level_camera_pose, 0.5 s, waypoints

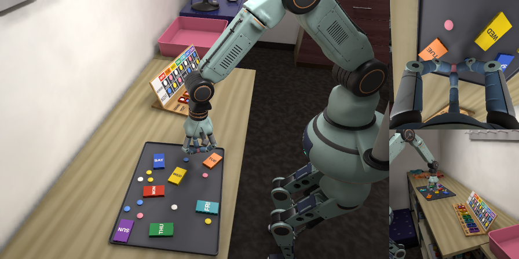R 12 680 700, -1 100 -1, -96 0 30, 12, tips 0 -15 132, 12 6 132, -12 7 132. Base. Camera 741, 0 64 77, 100 0 0
R503670425499600499404500530012t500500500i500500500m500500500 B500500500

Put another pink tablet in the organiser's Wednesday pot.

R508665472500600500405500530000t500503498i497498497m503498497
